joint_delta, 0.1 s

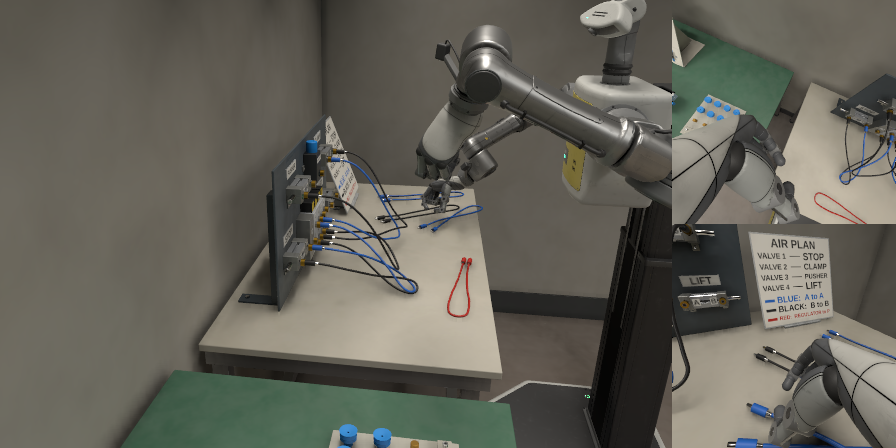R joints 4 79 -33 127 -164 48 -61, 477 -353 53, 34 44 -83, 79 -61 0, 12, tips 16 31 122, 18 70 124, 7 47 80, -11 43 71. L joints 9 95 17 82 -69 100 -121, 458 504 463, -13 -74 -67, -60 -48 64, 13, tips 16 -31 122, 18 -71 123, 7 -47 80, -11 -43 71. Torso joints 743. Base. Camera 471 1555 759, 16 -91 -37, -99 -17 0

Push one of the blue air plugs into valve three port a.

R478419548475501541437499t500499500m500500500r500500500 L500500500500500500500499t500500500i500500500m500501500r500500500 B500500500
